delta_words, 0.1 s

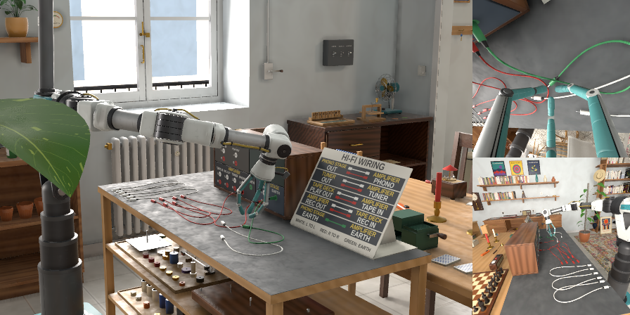R 39 641 2156, -31 93 18, -33 7 -94, 20, tips 0 -17 199, 14 8 199, -14 8 199. Base. Camera 700, 0 20 98, 100 0 0

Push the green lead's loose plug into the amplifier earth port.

R left 6 down 7 away 3 open 1t500500500i500500500m500500500
